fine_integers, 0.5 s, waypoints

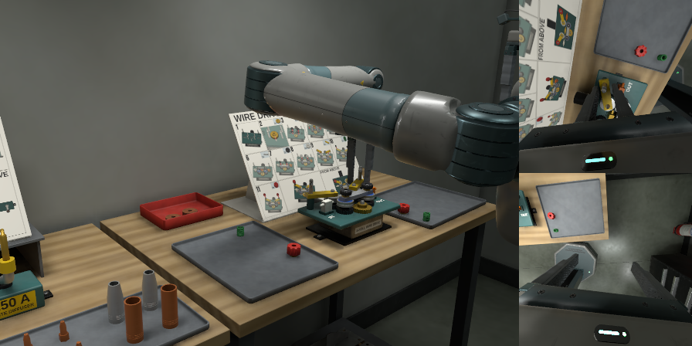R 434 -350 321, 0 0 -100, 0 -100 0, 128. L 573 64 104, 0 0 -100, -80 -60 0, 32. Base. Camera -433 881 499, 85 -44 -29, -46 -89 1
43364,-35021,32056,-31401,-6,38,12800,57346,6448,10423,-28106,13993,-13,3208,0,0,0

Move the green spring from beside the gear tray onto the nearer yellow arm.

43342,-35021,32055,-31413,-15,19,12800,56592,5528,16170,-28827,12541,-9,3208,-5,-4,2
